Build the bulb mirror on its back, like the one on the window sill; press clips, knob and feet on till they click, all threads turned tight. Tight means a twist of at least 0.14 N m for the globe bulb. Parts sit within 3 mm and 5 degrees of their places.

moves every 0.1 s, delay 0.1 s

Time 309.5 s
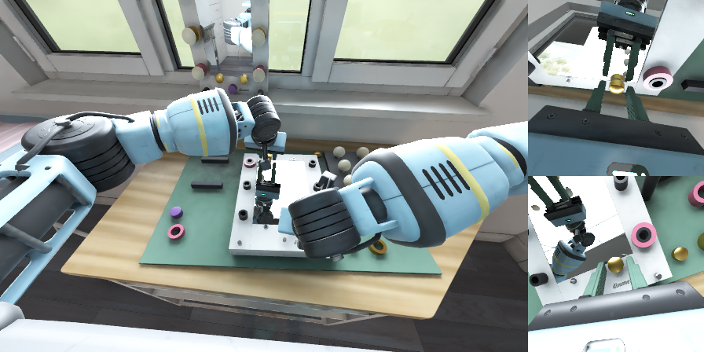C548 R523601301511590542598498479036e590530287 L503600363509590543402500521036e431544302

L499499501
R500493500 L499493500
R500488500500500500478 L500487501500500500478
R500491500496500501500 L501490504
R500498500491501502500 L502497507
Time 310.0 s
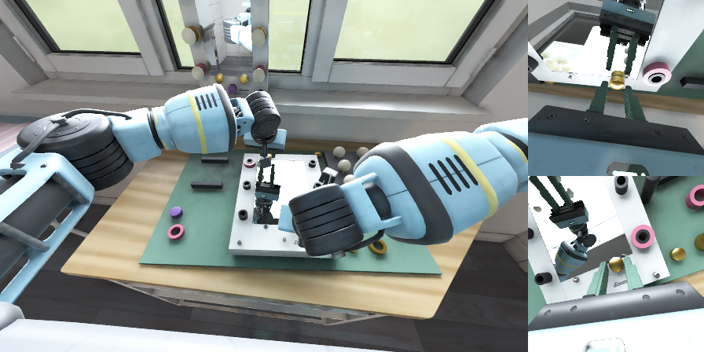C548 R523598301511590542598498479015e591528286 L503596364509590543402500521014e431543302

R501501501486501503500 L502501505
R500502501483500504500 L501503502
R500501500481500504500 L500508500
R500500500482500504500 L500514500
R500501500485500503500 L500516500
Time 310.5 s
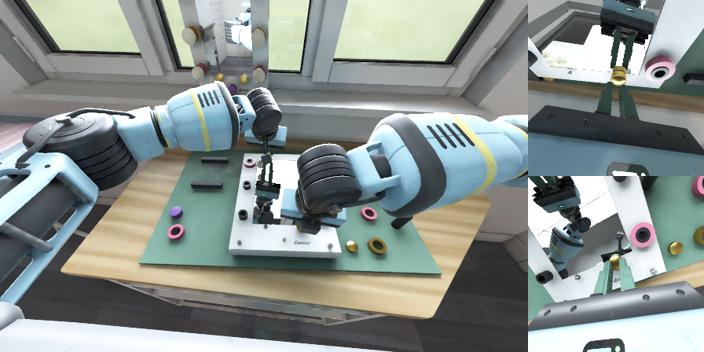C548 R523598301505598517598498478014e595531285 L503598366509590543402500521013e432544302

R500501501488500502500 L499521500
R500502502 L500521500
R500505502 L500519500
R500509502e501500500 L500508500
R500512502 L500496500
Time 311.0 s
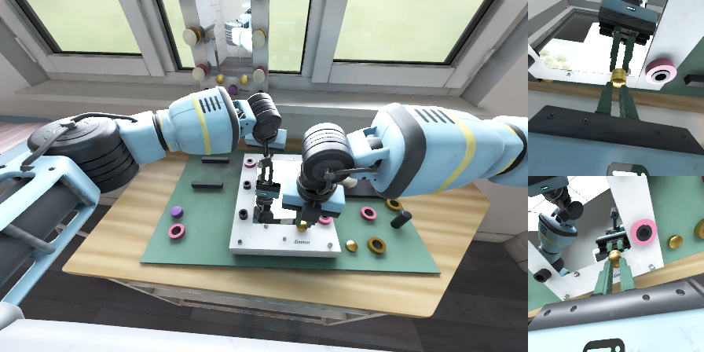C548 R523599301502600500598498479014e597534286 L503599366509589545402500521013e432545302

R501513501499500500500 L500494500
R501518500
R501518500 L500500501
R501516501
R501507501
